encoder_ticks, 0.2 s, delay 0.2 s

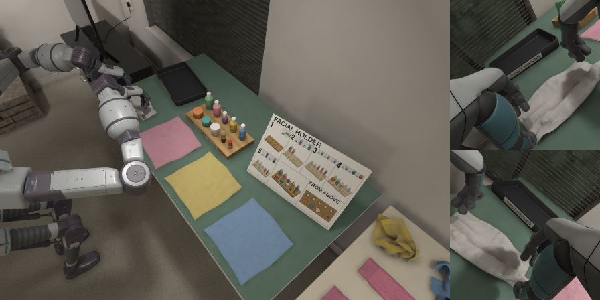R joints 109 27 -69 114 45 -95 65, 731 47 75, 1 -1 -100, 99 16 1, 41, tips 21 27 153, 30 89 154, 6 88 155. L joints 106 62 -64 121 59 -75 47, 724 239 75, 0 0 -100, -98 18 0, 40, tips 21 -27 153, 30 -88 154, 6 -88 155. Torso joints 280. Base. Camera 470 -1043 1054, 36 48 -80, 79 -61 -1
3283,2361,1268,3341,2556,972,2790,41,21,27,153,30,89,154,6,88,155,3254,2756,1315,3421,2720,1195,2579,40,21,-27,153,30,-88,154,6,-88,155,280,0,0,2048

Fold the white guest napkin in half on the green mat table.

3257,2369,1241,3331,2523,1010,2793,41,21,27,153,30,89,154,6,88,155,3218,2753,1300,3414,2685,1225,2587,40,21,-28,153,30,-89,155,6,-89,154,279,0,0,2048
